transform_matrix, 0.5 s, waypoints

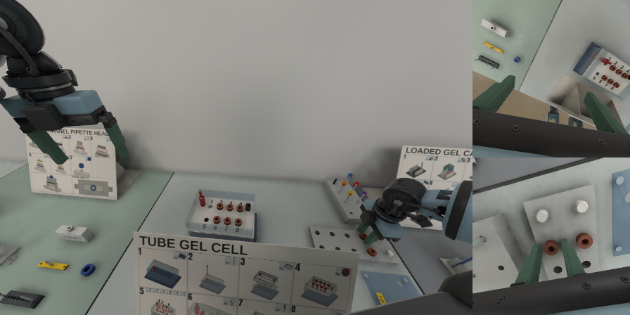R 348 -489 876, 0 0 -100, -96 28 0, 32. L 470 239 1213, 0 0 -100, 0 -100 0, 110. Base. Camera 155 -14 1406, 79 -13 -60, -17 -99 0
right matrix: -0.277 -0.961 0.001 0.348 -0.961 0.277 -0.002 -0.489 0.002 -0.001 -1.000 0.876; gripper: 0.032
left matrix: 1.000 0.001 0.003 0.470 0.001 -1.000 -0.001 0.239 0.003 0.001 -1.000 1.213; gripper: 0.110
base: 0.000 0.000 0.000

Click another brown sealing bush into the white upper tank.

right matrix: -0.276 -0.961 0.001 0.348 -0.961 0.276 -0.002 -0.489 0.002 -0.001 -1.000 0.877; gripper: 0.000
